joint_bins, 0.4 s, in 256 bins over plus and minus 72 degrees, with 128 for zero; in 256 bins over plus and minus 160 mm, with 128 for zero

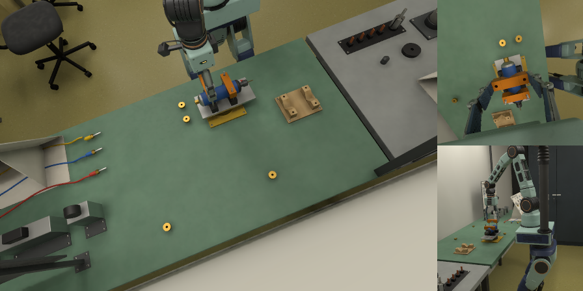R joints 21 11 -2 123 1 46 -114, 376 -148 161, 0 0 -100, -100 0 0, 85. Torso joints 388. Base. Camera 832 -214 789, -37 4 -93, 36 93 -11

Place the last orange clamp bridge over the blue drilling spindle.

128 130 128 129 128 125 128 140 128 128 128 128
